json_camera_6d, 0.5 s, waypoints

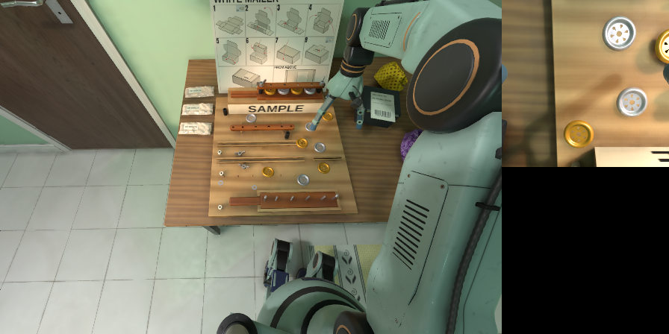R 265 -161 659, 0 61 79, -88 -38 30, 142, tips 0 -82 146, 71 41 147, -71 41 147. Base. Camera 615, 0 -41 -91
{"arm": {"position": [0.265, -0.161, 0.659], "rotation": [-0.482, 0.698, -0.530, -0.876, -0.380, 0.296], "gripper": 0.142, "thumb": [0.000, -0.082, 0.146], "index": [0.071, 0.041, 0.147], "middle": [-0.071, 0.041, 0.147]}, "base": [0.000, 0.000, 0.000]}

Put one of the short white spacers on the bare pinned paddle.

{"arm": {"position": [0.265, -0.152, 0.677], "rotation": [-0.482, 0.698, -0.530, -0.876, -0.380, 0.296], "gripper": 0.142, "thumb": [0.000, -0.082, 0.146], "index": [0.071, 0.041, 0.147], "middle": [-0.071, 0.041, 0.147]}, "base": [0.000, 0.000, 0.000]}
